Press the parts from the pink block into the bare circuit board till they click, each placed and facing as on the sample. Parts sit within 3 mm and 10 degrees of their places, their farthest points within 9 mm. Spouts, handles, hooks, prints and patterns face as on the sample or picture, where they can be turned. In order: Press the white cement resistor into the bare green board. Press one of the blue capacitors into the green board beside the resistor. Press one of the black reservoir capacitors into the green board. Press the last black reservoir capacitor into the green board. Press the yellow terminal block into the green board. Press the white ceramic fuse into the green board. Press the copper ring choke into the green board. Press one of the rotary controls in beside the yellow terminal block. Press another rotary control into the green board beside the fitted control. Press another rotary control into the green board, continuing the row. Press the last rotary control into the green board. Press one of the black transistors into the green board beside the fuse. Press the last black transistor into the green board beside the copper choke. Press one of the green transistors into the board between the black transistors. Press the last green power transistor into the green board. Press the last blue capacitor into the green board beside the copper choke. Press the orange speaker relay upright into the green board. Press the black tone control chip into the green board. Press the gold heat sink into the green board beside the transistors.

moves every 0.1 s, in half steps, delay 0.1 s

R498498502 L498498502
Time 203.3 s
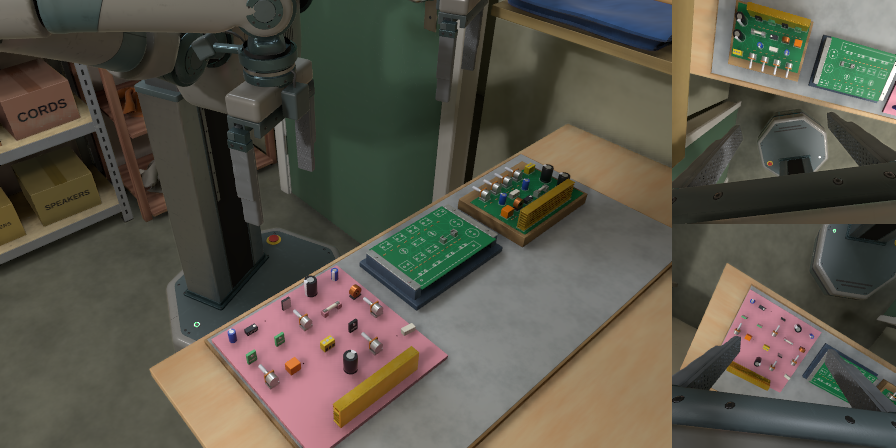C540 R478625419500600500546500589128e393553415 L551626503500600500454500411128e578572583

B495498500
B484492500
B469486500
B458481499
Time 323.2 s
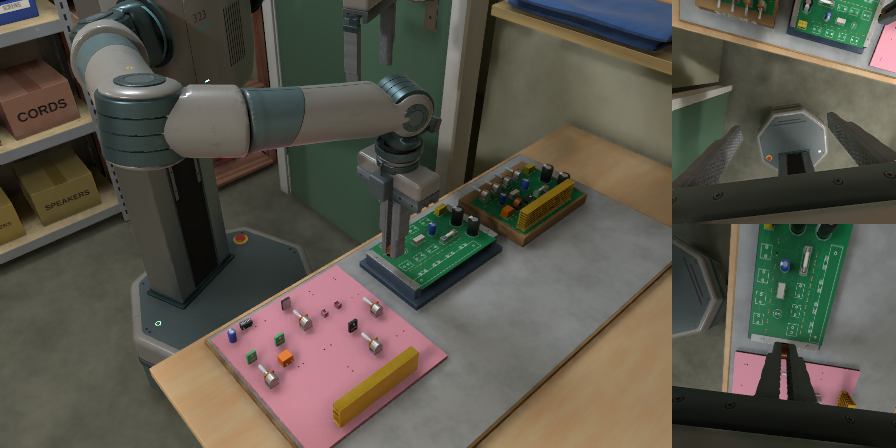C540 R522667436499600500566500425009e440588408 L513626510500600500453500411128e550570585

R561508538500504498500
R536510523
hold
hold
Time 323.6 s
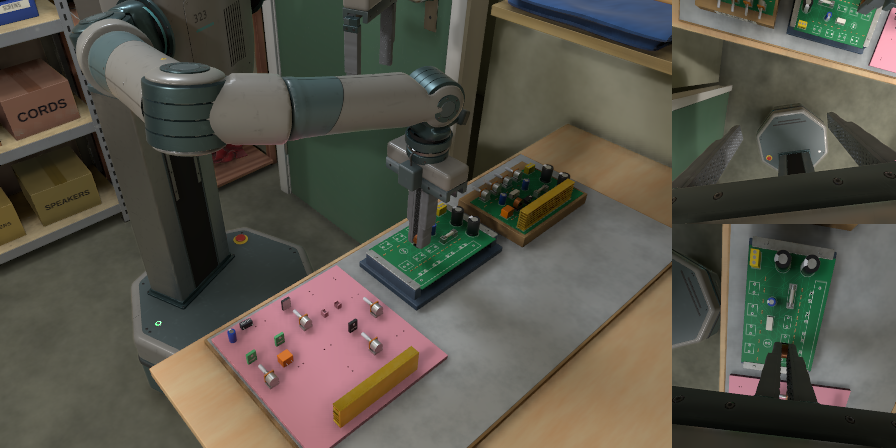C540 R532669442500600500564500423009e452588415 L513626510500600500453500412128e550570585

hold
hold
R500506502
R500514502
R498522502
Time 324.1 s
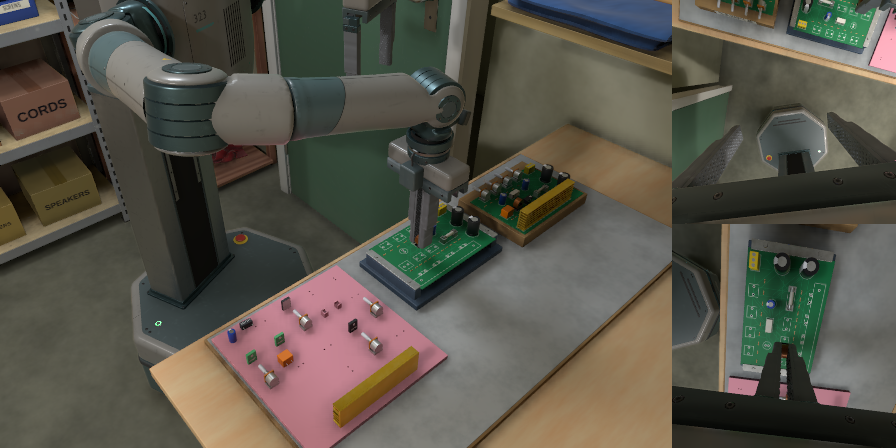C540 R532669442500600500564500423009e452588415 L513626510500600500453500412128e550570585

R498524502
R498522502
R498518502
R498512502
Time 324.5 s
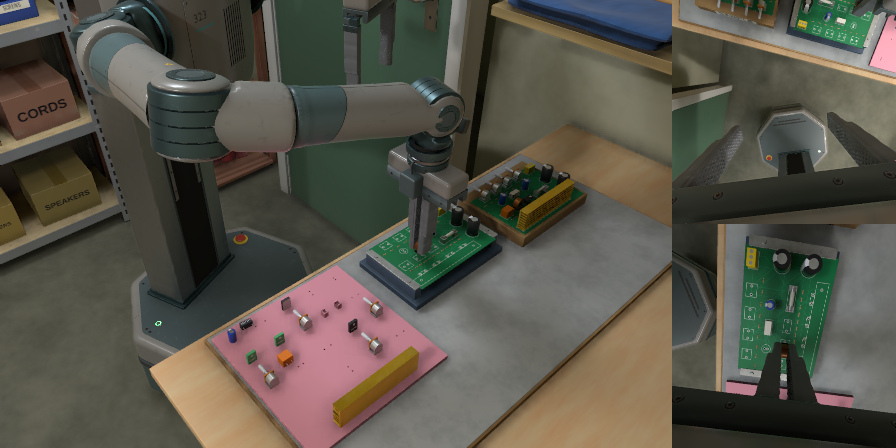C540 R532673442500600500564500423009e453590415 L513626510500600500453500411128e550570585

R498510502
R498508502
R498508502
R500506502
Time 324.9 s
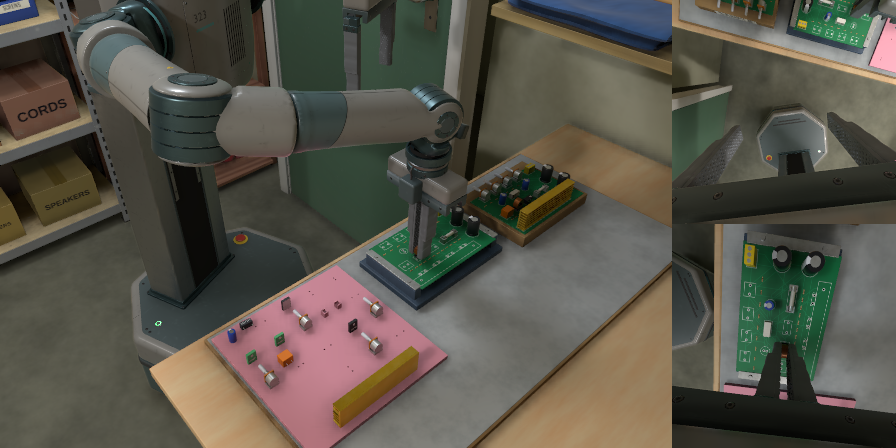C540 R532675442500600500564500423009e453592414 L513626510500600500453500411128e550570585

hold
hold
hold
R498510502
R498516502
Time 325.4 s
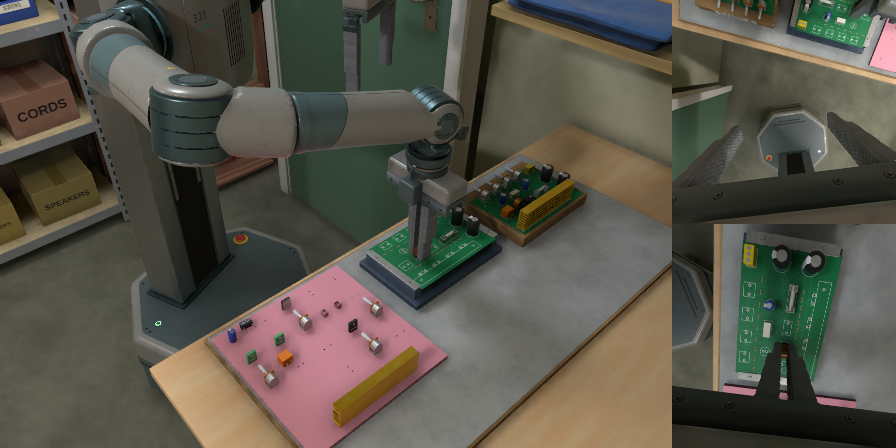C540 R532675442500600500564500423009e453592414 L513626510500600500453500411128e550570585

R498522502
R498528502
R498532502
R498534500
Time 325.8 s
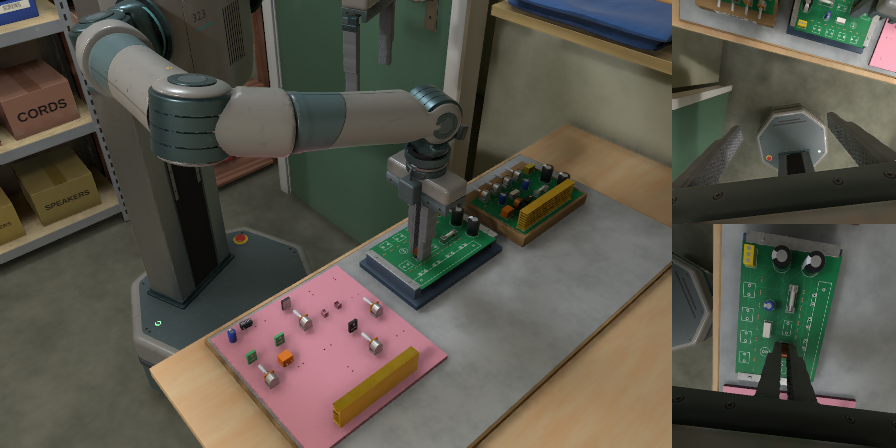C540 R532676442501600499564499423009e453592414 L512626510500600500453500412128e550571585

hold
hold
R498518502
R498506502
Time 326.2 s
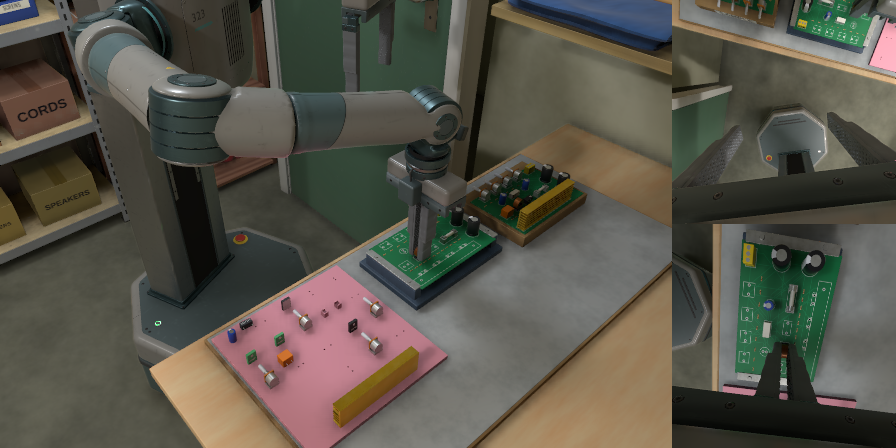C540 R532676442500600499564499423009e453592414 L512626511500600500453500411128e550571585

R498502502
R498500502500500500510
R498500502500500500508
R498494502
